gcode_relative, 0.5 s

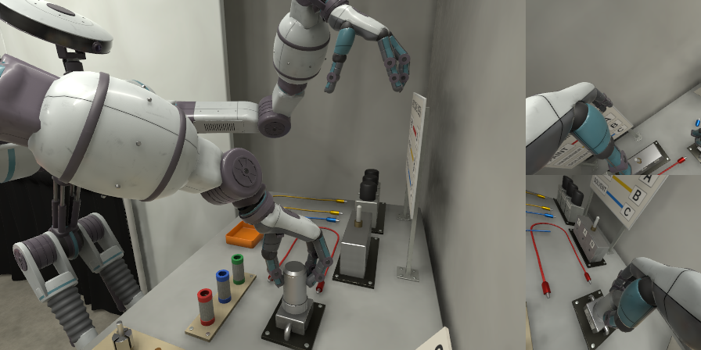R 747 -26 975, 0 -1 -100, 76 65 -1, 38, tips 23 29 153, 30 88 154, 6 86 154. L 820 204 1332, 0 0 -100, -100 0 0, 119, tips 22 14 152, 30 -130 154, 6 -130 154. Base. Camera 940 -489 1334, -46 84 -29, 88 47 -4

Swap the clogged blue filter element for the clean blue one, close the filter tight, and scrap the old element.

T1 G91 G1 X0.7 Y0.4 Z0.9 A0.2 B0.1 C1.0 S23.1
T1 M100 (thumb) -1.5 -0.5 -0.8
